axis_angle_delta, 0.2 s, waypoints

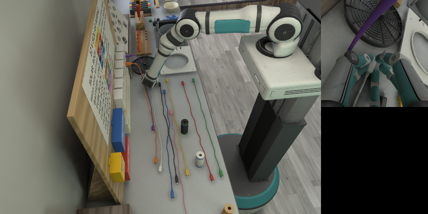R 582 -374 28, -3 -79 -61, -94 23 -24, 22, tips 0 -18 147, 16 -5 147, 10 14 147, -12 18 147, -20 -8 147. Base. Camera 561 767 1059, -1 -65 -76, -100 8 -5

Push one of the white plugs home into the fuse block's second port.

position: 0.0 0.6 0.4; rotation: -0.98 -0.02 0.17 0.1; gripper: 2.1; thumb: 0.0 -0.1 0.0; index: 0.2 0.0 -0.1; middle: 0.1 0.1 0.0; ring: 0.1 -0.5 -0.1; little: 0.3 0.4 0.0
base: 0.0 0.0 0.0
